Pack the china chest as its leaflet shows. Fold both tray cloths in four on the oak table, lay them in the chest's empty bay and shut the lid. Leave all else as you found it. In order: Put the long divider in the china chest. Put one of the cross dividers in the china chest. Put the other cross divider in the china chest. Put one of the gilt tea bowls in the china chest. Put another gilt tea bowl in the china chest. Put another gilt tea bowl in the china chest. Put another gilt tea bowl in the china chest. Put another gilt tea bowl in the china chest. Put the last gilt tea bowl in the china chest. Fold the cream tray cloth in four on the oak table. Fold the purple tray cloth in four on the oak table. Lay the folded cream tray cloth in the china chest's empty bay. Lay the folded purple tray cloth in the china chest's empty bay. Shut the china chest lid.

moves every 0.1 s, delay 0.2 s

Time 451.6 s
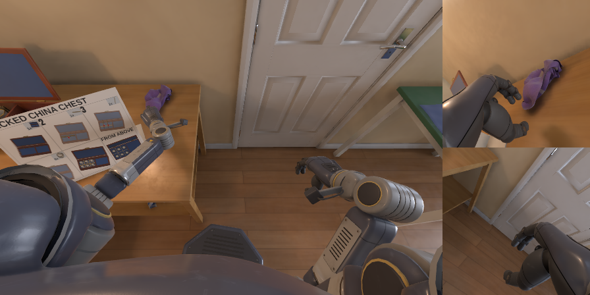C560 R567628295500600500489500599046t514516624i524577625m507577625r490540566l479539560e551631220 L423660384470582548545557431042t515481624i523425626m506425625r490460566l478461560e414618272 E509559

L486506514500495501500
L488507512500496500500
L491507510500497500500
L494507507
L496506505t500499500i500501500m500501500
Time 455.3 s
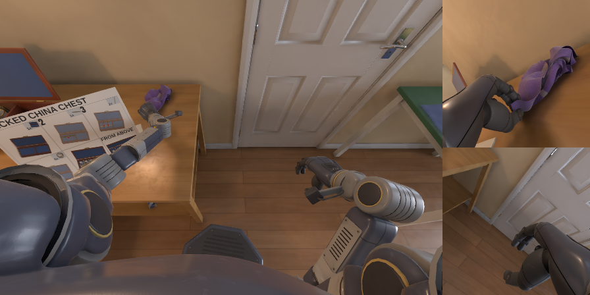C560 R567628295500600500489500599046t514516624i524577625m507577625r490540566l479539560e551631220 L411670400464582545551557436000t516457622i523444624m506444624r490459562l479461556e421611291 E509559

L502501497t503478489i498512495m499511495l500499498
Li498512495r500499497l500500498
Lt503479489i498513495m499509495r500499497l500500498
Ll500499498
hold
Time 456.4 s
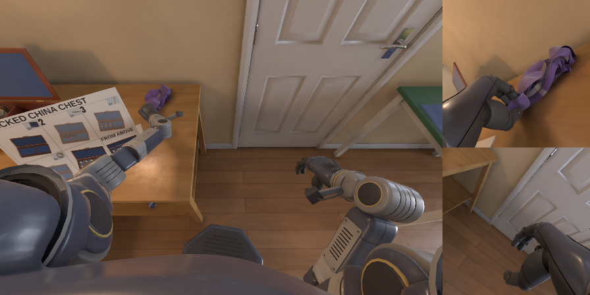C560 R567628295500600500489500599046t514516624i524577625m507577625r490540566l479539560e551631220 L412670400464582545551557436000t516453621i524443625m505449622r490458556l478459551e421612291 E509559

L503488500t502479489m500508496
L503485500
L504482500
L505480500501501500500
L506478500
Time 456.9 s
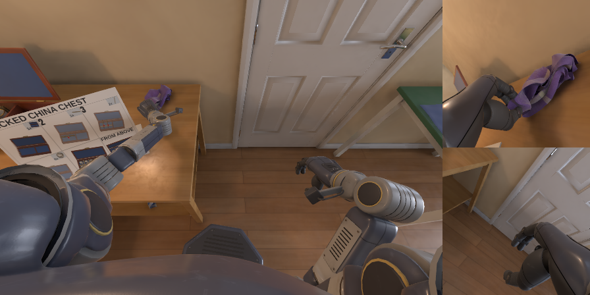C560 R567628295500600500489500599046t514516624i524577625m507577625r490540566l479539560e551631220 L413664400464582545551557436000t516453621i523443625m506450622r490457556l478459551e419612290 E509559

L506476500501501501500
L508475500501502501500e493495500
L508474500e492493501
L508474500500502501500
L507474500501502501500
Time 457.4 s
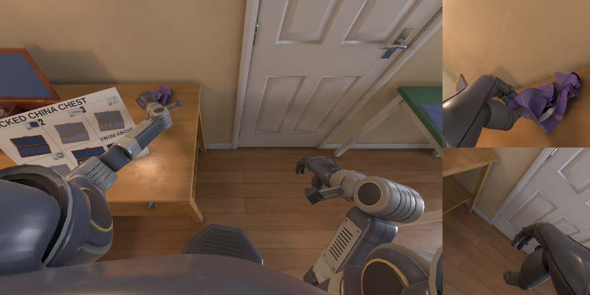C560 R567628295500600500489500599046t514516624i524577625m507577625r490540566l479539560e551631220 L416651401465581547549559435000t516453621i523443625m506450622r490457556l478459551e416610288 E509559

L507474500501502500500
L508474500501502500500
L508474500501502501500
L507474501501502501500
L507474500e495491506
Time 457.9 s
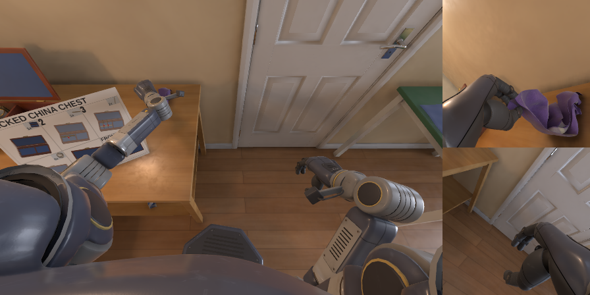C560 R567628295500600500489500599046t514516624i524577625m507577625r490540566l479539560e551631220 L421637401466580549546560434000t516453621i523443625m506450622r490457556l478459551e413608289 E509559

L508474500501502501500
L508474500501502501500
L508474498501502501500
L508473496501503501500
L508473495502503500500e493493501
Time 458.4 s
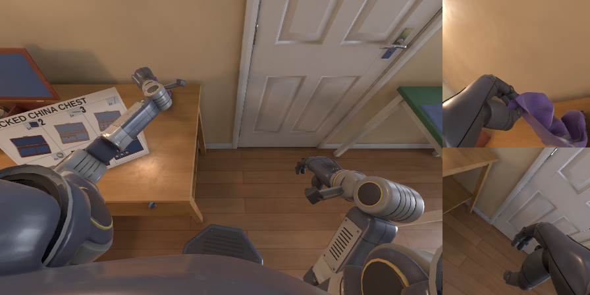C560 R567628295500600500489500599046t514516624i524577625m507577625r490540566l479539560e551631220 L425623402467579551543561434000t516453621i523443625m506450622r490457556l478459551e411604291 E509559

L508473493502504500500e493492501
L508474492502504501500e494494499
L508473492502504501500e494494500
L508473491502504501500e494493500
L508473491502504501500e494493500
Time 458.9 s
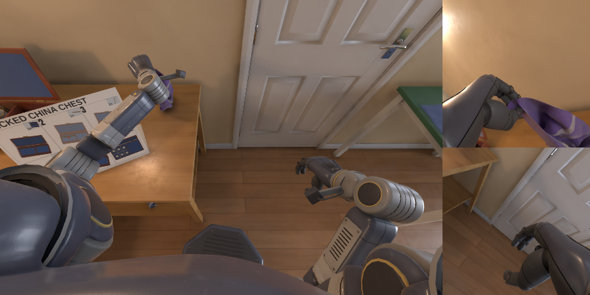C560 R567628295500600500489500599046t514516624i524577625m507577625r490540566l479539560e551631220 L429609399469577556538564433000t515453621i523444625m506449622r490457556l478459551e407601291 E509559

L509473491502504501500e495493501
L509473491502504501500i497515494e495493502
L508474491501504500500e495492502
L508473492501504500500m499509496e495491503
L509473492502504501500e495490503
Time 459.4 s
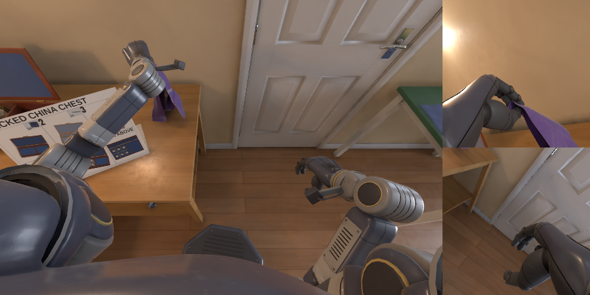C560 R567628295500600500489500599046t514516624i524577625m507577625r490540566l479539560e551631220 L434594395473575561532567432000t515453621i523443625m506449622r490457556l478459551e404597291 E509559

L508473491502504501500i498516493e495490503
L508473491502504501500e495490503
L509473491502504501500e496489504
L508473491502504500500e496489504
L508474491502504500500t502480490e496489504
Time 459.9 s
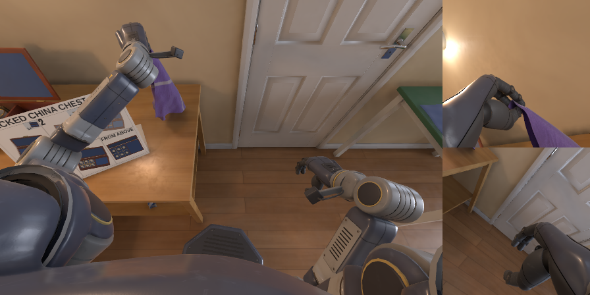C560 R567628295500600500489500599046t514516624i524577625m507577625r490540566l479539560e551631220 L438579391477572565525569432000t516451621i526444625m504453622r490457556l478459551e401592293 E509559

L508473491502504501500
L509473491502504501500
L509473491502504501500
L509474491502504501500m501506496
L508474491502504501500e498484505
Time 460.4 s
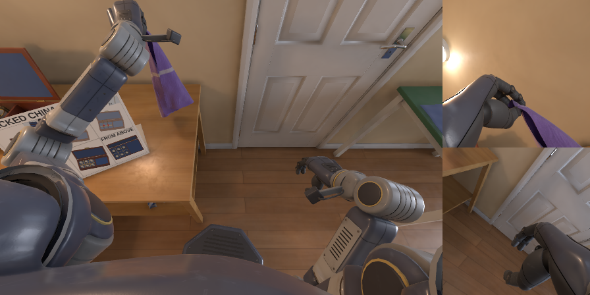C560 R567628295500600500489500599046t514516624i524577625m507577625r490540566l479539560e551631220 L443564387481570569519572433000t517450621i526444625m504453622r490457556l478459551e399586295 E509559

L508474492502504500500e496483504
L507477493501504500500
L506482494501503501500
L504488495
L502492496501501500500
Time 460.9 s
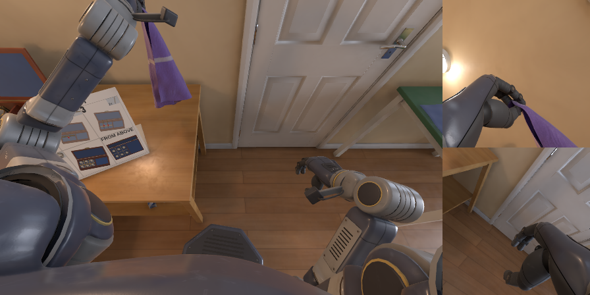C560 R567628295500600500489500599046t514516624i524577625m507577625r490540566l479539560e551631220 L447551383486568572514574434000t518449620i527443626m506451622r490457556l478459551e398578298 E509559

L501496498
Li494517493m499507496
hold
hold
hold
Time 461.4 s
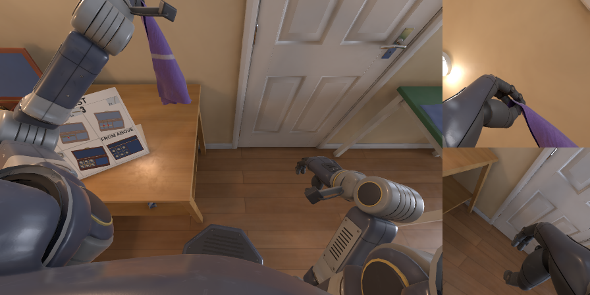C560 R567628295500600500489500599046t514516624i524577625m507577625r490540566l479539560e551631220 L448548383486567573512574434000t517448620i526443626m505453622r490457556l478459551e398576298 E509559

hold
hold
hold
hold
hold
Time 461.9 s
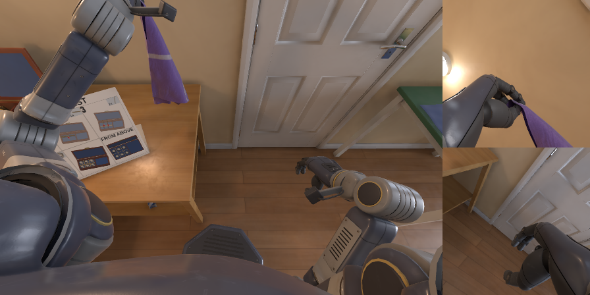C560 R567628295500600500489500599046t514516624i524577625m507577625r490540566l479539560e551631220 L448549383486567573512574434000t516448620i526443626m504454621r490457556l478459551e398576298 E509559

hold
hold
hold
hold
hold
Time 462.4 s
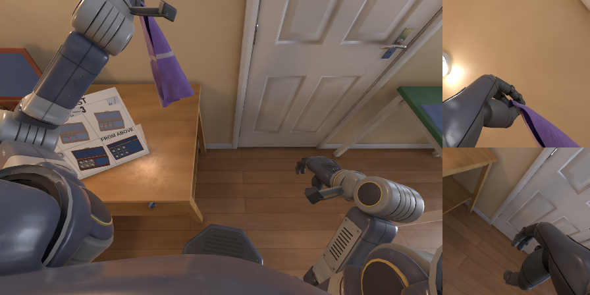C560 R567628295500600500489500599046t514516624i524577625m507577625r490540566l479539560e551631220 L448549383486567573512574434000t516448620i526443626m504454621r490457556l478459551e398576298 E509559

hold
hold
hold
hold
hold
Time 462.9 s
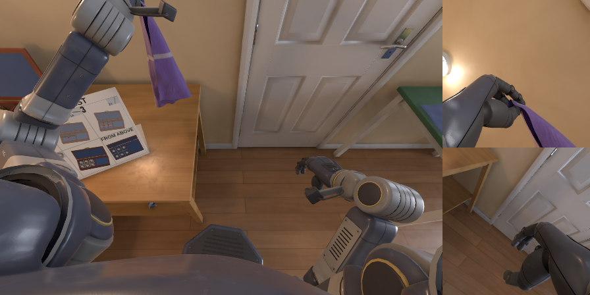C560 R567628295500600500489500599046t514516624i524577625m507577625r490540566l479539560e551631220 L448549383486567573512574434000t516448620i526443626m504454621r490457556l478459551e398576298 E509559

hold
hold
hold
hold
hold
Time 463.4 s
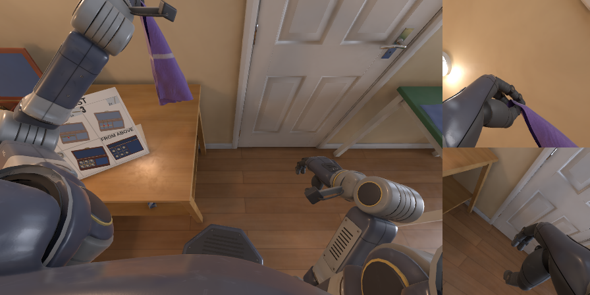C560 R567628295500600500489500599046t514516624i524577625m507577625r490540566l479539560e551631220 L448549383486567573512574434000t516448620i526443626m504454621r490457556l478459551e398576298 E509559

hold
hold
hold
hold
hold
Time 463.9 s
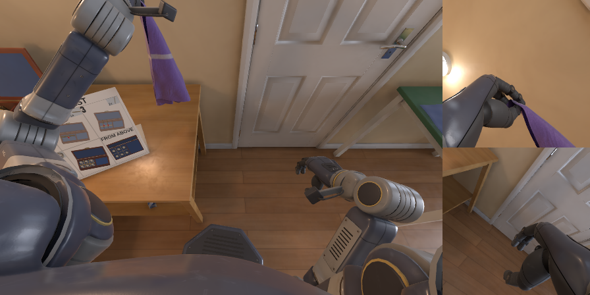C560 R567628295500600500489500599046t514516624i524577625m507577625r490540566l479539560e551631220 L448549383486567573512574434000t516448620i526443626m504454621r490457556l478459551e398576298 E509559

hold
hold
hold
hold
hold
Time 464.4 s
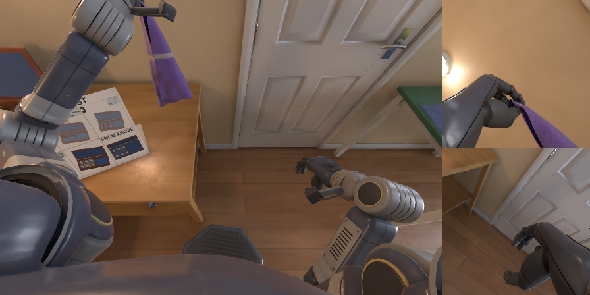C560 R567628295500600500489500599046t514516624i524577625m507577625r490540566l479539560e551631220 L448549383486567573512574434000t516448620i526443626m504454621r490457556l478459551e398576298 E509559

hold
hold
hold
hold
hold
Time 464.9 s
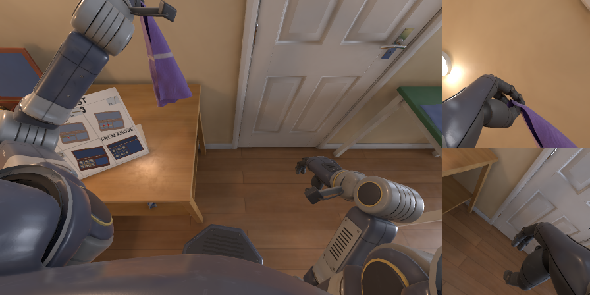C560 R567628295500600500489500599046t514516624i524577625m507577625r490540566l479539560e551631220 L448549383486567573512574434000t516448620i526443626m504454621r490457556l478459551e398576298 E509559

hold
hold
hold
hold
hold
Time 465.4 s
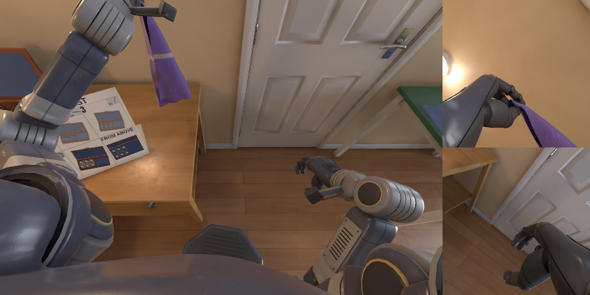C560 R567628295500600500489500599046t514516624i524577625m507577625r490540566l479539560e551631220 L448549383486567573512574434000t516448620i526443626m504454621r490457556l478459551e398576298 E509559

hold
hold
hold
hold
hold
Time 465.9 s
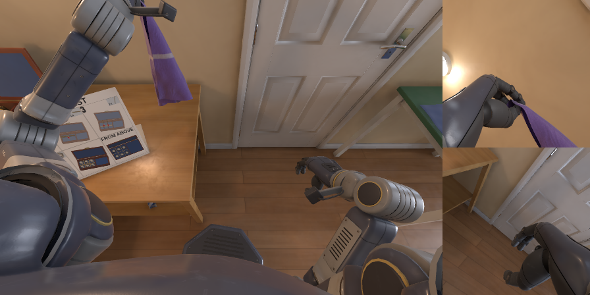C560 R567628295500600500489500599046t514516624i524577625m507577625r490540566l479539560e551631220 L448549383486567573512574434000t516448620i526443626m504454621r490457556l478459551e398576298 E509559

hold
hold
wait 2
L502499497
L505499496
L509499494
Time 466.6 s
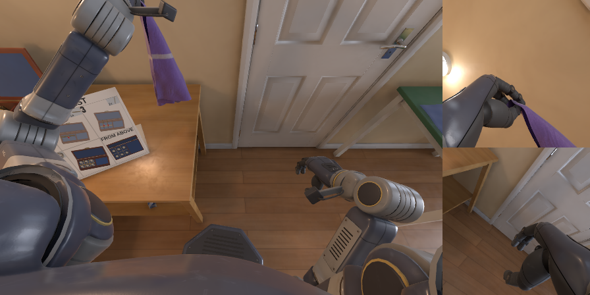C560 R567628295500600500489500599046t514516624i524577625m507577625r490540566l479539560e551631220 L448549383486567573512574434000t516448620i526443626m504454621r490457556l478459551e398576298 E509559

L512500491501500499500
L515500489
L518500488500500499500e507496509
L518499488501500499500e508495509
L518499488e510497510
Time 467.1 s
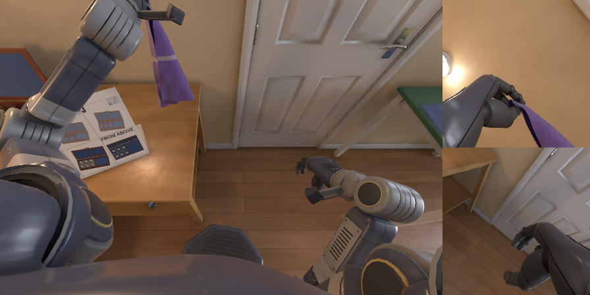C560 R567628295500600500489500599046t514516624i524577625m507577625r490540566l479539560e551631220 L453549379487567574513575435000t516448620i526443626m504454621r490457556l478459551e400576301 E509559

L518500488500500499500e509497510
L517500488500499499500
L517500488501499499500
L518500488501500499500
L517500488
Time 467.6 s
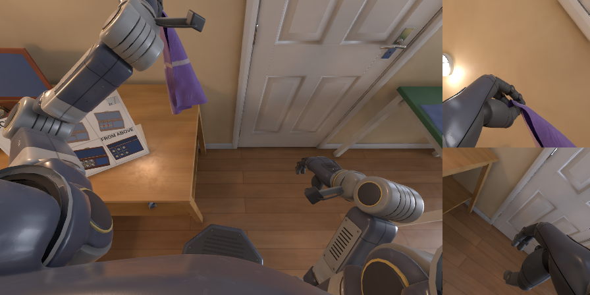C560 R567628295500600500489500599046t514516624i524577625m507577625r490540566l479539560e551631220 L463549373488566574515575436000t516448620i526443626m504454621r490457556l478459551e406574306 E509559

L517499488501500499500
L517499488e513494510
L518500488500500499500e515493511
L518500488500500499500e516495511
L517500488501500499500e516497510
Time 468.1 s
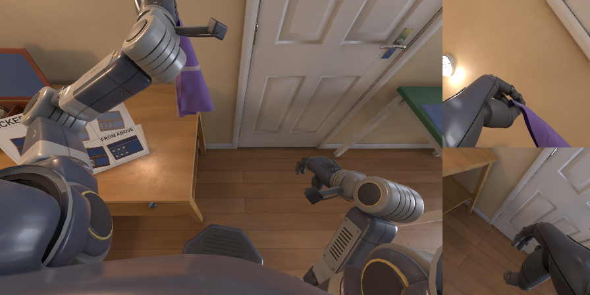C560 R567628295500600500489500599046t514516624i524577625m507577625r490540566l479539560e551631220 L472549368489565575516576437000t516448620i526443626m504454621r490457556l478459551e413573312 E509559

L517500488501500499500e516496509
L517500489501500499500e517496509
L515499490e516496508
L512500491500500499500e514497506
L509500493e510497504
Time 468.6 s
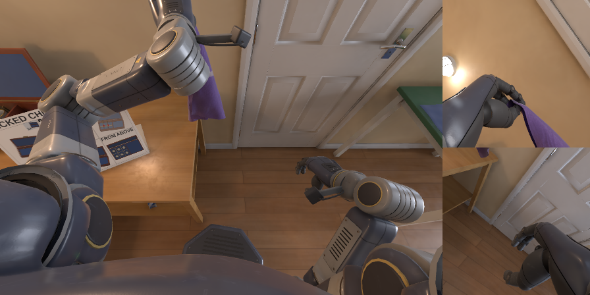C560 R567628295500600500489500599046t514516624i524577625m507577625r490540566l479539560e551631220 L482550362490564576518576438000t516448620i526443626m504454621r490457556l478459551e422570317 E509559

L506500495
hold
L500499498
hold
hold
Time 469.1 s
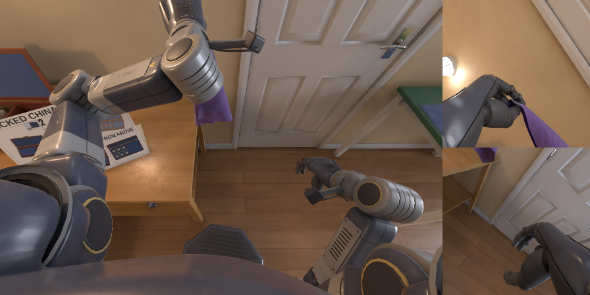C560 R567628295500600500489500599046t514516624i524577625m507577625r490540566l479539560e551631220 L486550359491564576519576438000t516448620i526443626m504454621r490457556l478459551e426569320 E509559

hold
hold
hold
hold
hold
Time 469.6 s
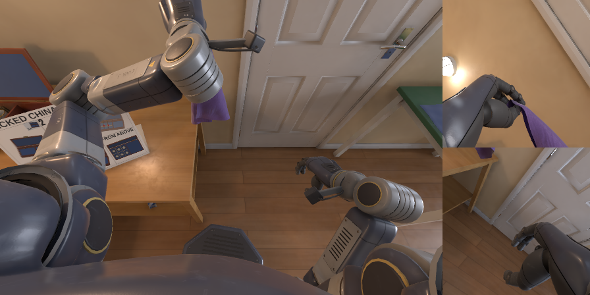C560 R567628295500600500489500599046t514516624i524577625m507577625r490540566l479539560e551631220 L486550359491564576519576438000t516448620i526443626m504454621r490457556l478459551e426569320 E509559

hold
hold
hold
hold
hold
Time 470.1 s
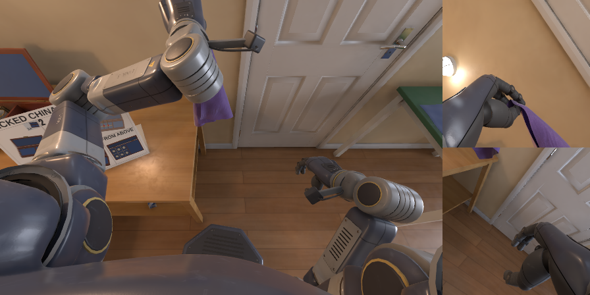C560 R567628295500600500489500599046t514516624i524577625m507577625r490540566l479539560e551631220 L486550359491564576519576438000t516448620i526443626m504454621r490457556l478459551e426569320 E509559

hold
hold
hold
hold
hold
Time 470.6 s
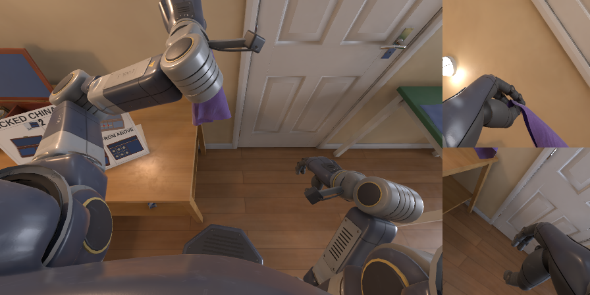C560 R567628295500600500489500599046t514516624i524577625m507577625r490540566l479539560e551631220 L486550359491564576519576438000t516448620i526443626m504454621r490457556l478459551e426569320 E509559

hold
hold
hold
hold
hold
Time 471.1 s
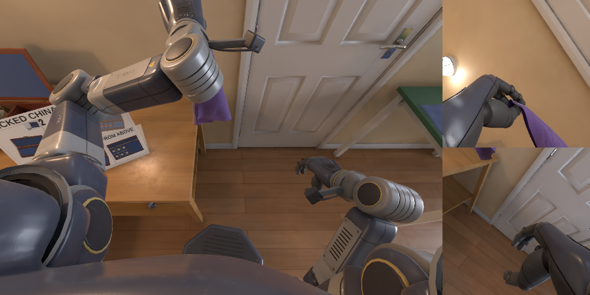C560 R567628295500600500489500599046t514516624i524577625m507577625r490540566l479539560e551631220 L486550359491564576519576438000t516448620i526443626m504454621r490457556l478459551e426569320 E509559

hold
hold
hold
hold
hold
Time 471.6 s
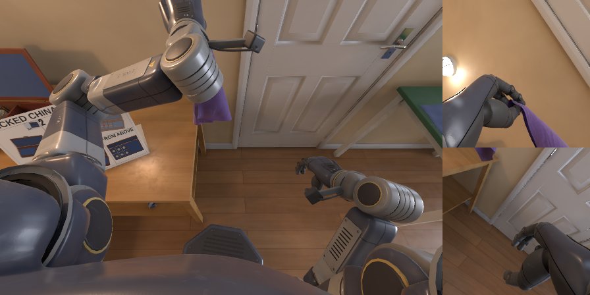C560 R567628295500600500489500599046t514516624i524577625m507577625r490540566l479539560e551631220 L486550359491564576519576438000t516448620i526443626m504454621r490457556l478459551e426569320 E509559

hold
hold
hold
hold
hold
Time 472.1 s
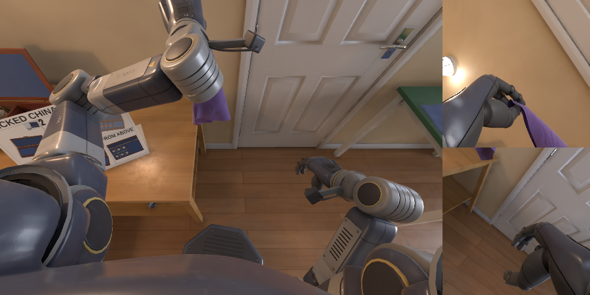C560 R567628295500600500489500599046t514516624i524577625m507577625r490540566l479539560e551631220 L486550359491564576519576438000t516448620i526443626m504454621r490457556l478459551e426569320 E509559

hold
hold
hold
hold
hold
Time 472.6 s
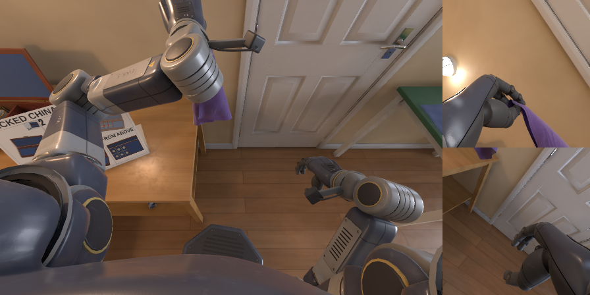C560 R567628295500600500489500599046t514516624i524577625m507577625r490540566l479539560e551631220 L486550359491564576519576438000t516448620i526443626m504454621r490457556l478459551e426569320 E509559

hold
hold
hold
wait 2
B498502500
B493507502
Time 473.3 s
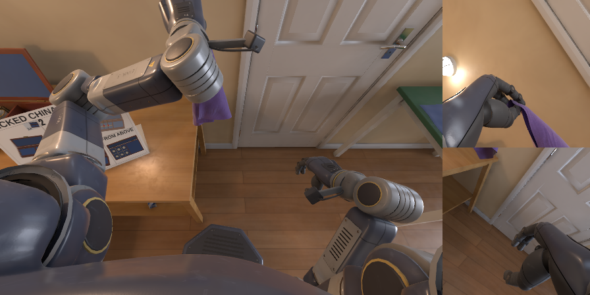C560 R567628295500600500489500599046t514516624i524577625m507577625r490540566l479539560e551631220 L486550359491564576519576438000t516448620i526443626m504454621r490457556l478459551e426569320 E509559

B486513504
L496499496501500499500 B480520505
L495498496 B475526506
B470531507
B465534509
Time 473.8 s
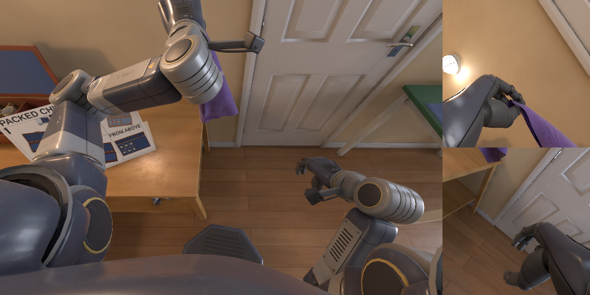C560 R566628294500600500489500599046t514516624i524577625m507577625r490540566l479539560e551631220 L486550358491564576519576438000t516448620i526443626m504454621r490457556l478459551e427569320 E509559

B461538510
B458542511
B456545511
B454546512
B452548512
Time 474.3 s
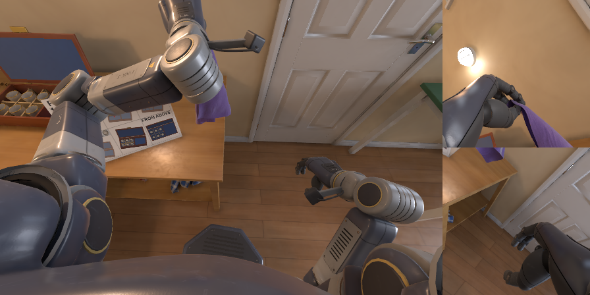C560 R566628294500600500489500599046t514516624i524577625m507577625r490540566l479539560e553631221 L486550359491564576519576438000t516448620i526443626m504454621r490457556l478459551e429569322 E509559

B451548512
B452548512
B453547512
L501500499 B455545511
B458542511
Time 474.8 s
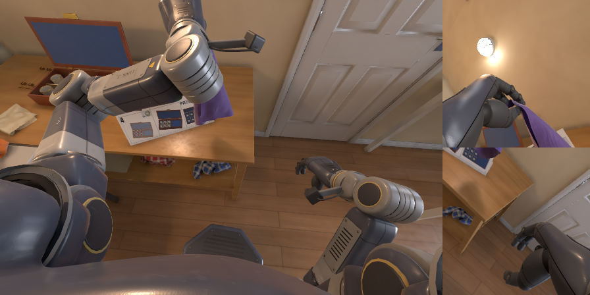C560 R567628295500600500489500599046t514516624i524577625m507577625r490540566l479539560e554631222 L486550359491564576519576438000t516448620i526443626m504454621r490457556l478459551e430569322 E509559

B461539510
B465535509
B470530507
B475525506
B480520505
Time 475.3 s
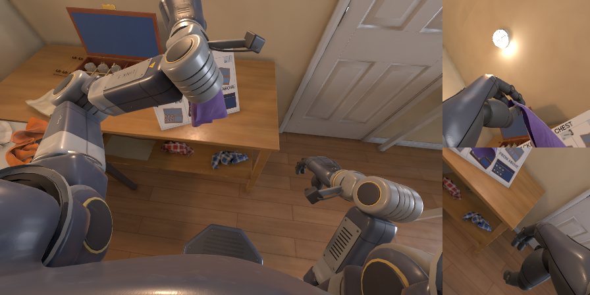C559 R567628295500600500489500599046t514516624i524577625m507577625r490540566l479539560e554631221 L487550359491564576519576438000t516448620i526443626m504454621r490457556l478459551e429569322 E509559

B485515504
B491509502
hold
B501504501
B502511502
